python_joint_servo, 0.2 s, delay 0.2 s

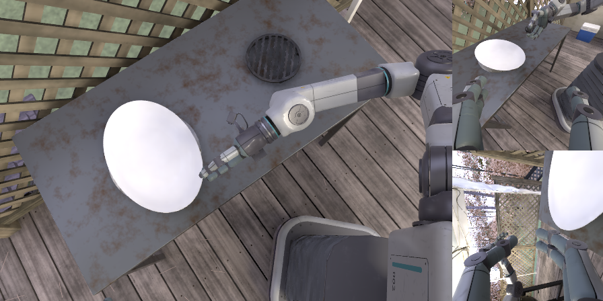R joints -19 58 15 128 -71 24 -61, 521 -229 192, 70 67 -23, -9 -24 -97, 29, tips 0 -25 146, 12 21 147, -12 21 147. L joints 61 31 -28 87 -81 93 -152, 582 83 244, -12 -80 -58, -98 17 -4, 126, tips 0 75 145, 12 -74 147, -12 -74 147. Torso joints 167. Camera 442 -108 855, 7 -26 -96, -98 -18 -3
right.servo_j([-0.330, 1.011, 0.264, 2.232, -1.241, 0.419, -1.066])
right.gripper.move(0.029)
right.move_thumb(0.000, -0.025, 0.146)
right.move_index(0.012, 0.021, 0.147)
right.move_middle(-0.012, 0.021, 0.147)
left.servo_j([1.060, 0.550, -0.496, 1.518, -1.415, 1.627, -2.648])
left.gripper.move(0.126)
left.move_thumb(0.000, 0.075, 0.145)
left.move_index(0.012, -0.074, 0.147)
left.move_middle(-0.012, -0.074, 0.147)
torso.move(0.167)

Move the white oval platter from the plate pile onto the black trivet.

right.servo_j([-0.176, 1.236, -0.240, 2.290, -1.271, -0.237, -1.006])
right.gripper.move(0.028)
right.move_thumb(0.000, -0.023, 0.146)
right.move_index(0.012, 0.022, 0.147)
right.move_middle(-0.012, 0.022, 0.147)
left.servo_j([1.057, 0.549, -0.497, 1.514, -1.416, 1.626, -2.652])
torso.move(0.169)
